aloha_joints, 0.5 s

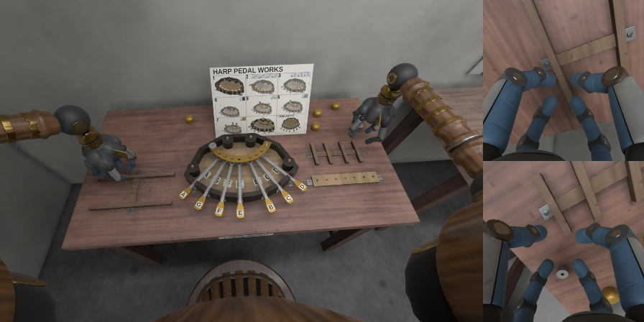R joints 70 63 -84 81 63 -91 -7, 672 -568 69, 0 1 -100, 96 28 0, 61, tips 0 -46 179, 38 0 180, 0 35 179, -36 0 179. L joints 69 94 -121 113 -100 60 -110, 553 421 78, 0 -1 -100, -91 -41 0, 38, tips 0 29 179, 29 0 179, -1 -29 178, -28 0 179. Torso joints 409. Base. Head -4 58. Camera 105 -6 818, 52 -4 -85, -8 -100 0
[1.211, 1.638, -2.113, 1.981, -1.739, 1.039, -1.922, 0.19, 0.000, 0.029, 0.179, 0.029, 0.000, 0.179, -0.001, -0.029, 0.178, -0.028, 0.000, 0.179, 1.223, 1.097, -1.472, 1.419, 1.093, -1.586, -0.118, 0.31, 0.000, -0.046, 0.179, 0.038, 0.000, 0.180, 0.000, 0.035, 0.179, -0.036, 0.000, 0.179, 0.409, 0.000, 0.000, 0.000, -0.076, 1.013]

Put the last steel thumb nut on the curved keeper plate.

[1.212, 1.638, -2.113, 1.981, -1.738, 1.039, -1.922, 0.19, 0.000, 0.028, 0.179, 0.028, -0.001, 0.179, 0.000, -0.029, 0.178, -0.028, 0.001, 0.178, 1.131, 1.140, -1.459, 1.243, 1.127, -1.522, -0.269, 0.21, 0.000, -0.035, 0.179, 0.031, 0.000, 0.179, 0.000, 0.030, 0.178, -0.031, 0.000, 0.178, 0.408, 0.000, 0.000, 0.000, -0.077, 1.013]
